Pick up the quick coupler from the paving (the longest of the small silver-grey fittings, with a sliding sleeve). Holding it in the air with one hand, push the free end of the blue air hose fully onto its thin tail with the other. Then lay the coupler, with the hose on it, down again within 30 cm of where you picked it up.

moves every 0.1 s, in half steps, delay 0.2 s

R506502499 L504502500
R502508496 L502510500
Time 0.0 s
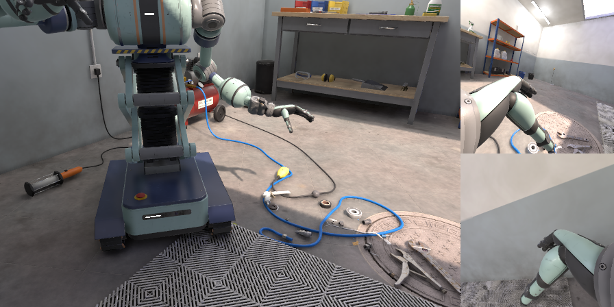C523 R413503431553556437436478426096t515488623i521606624m504606625r487607622e333510480 L580606578558554439419538456096t515512623i521394624m504394625r487393622e477564642

R501524494e451516533 L502524498e471502511
R502540496e451532533 L500540496e471520511
R504548496e453542532 L500550498e471528513
R502542496e453538530 L500546500e471524513
R502532496e453528530 L502536500e471516513
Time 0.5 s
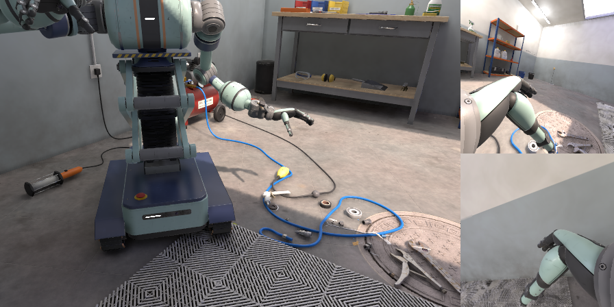C523 R413508431553556437436478426096t515488623i521606624m504606625r487607622e333514480 L580611578558554439419538456096t515512623i521394624m504394625r487393622e477568641

R502518498 L502520500e473500512
R504506498 L502508502
hold
hold
hold
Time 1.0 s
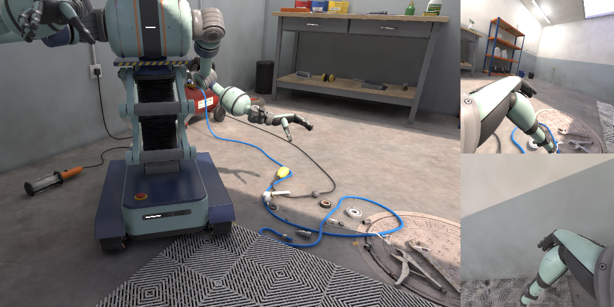C523 R413513431553556437436478426096t515488623i521606624m504606625r487607622e333520480 L580616578558554439419538456096t515512623i521394624m504394625r487393622e477575642

hold
hold
L500506498
hold
hold
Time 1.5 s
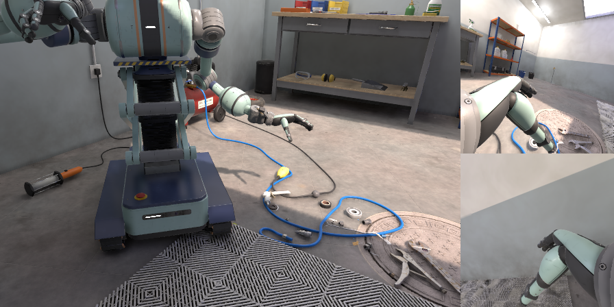C523 R414513431553556437436478426096t515488623i521606624m504606625r487607622e333520480 L580617578558554439419538456096t515512623i521394624m504394625r487393622e477575642

hold
hold
Lt514491502i501494498m500497500
Lt545464498i502482491m500486497r499494498
Lt559434481i504473484m500477494r498484493
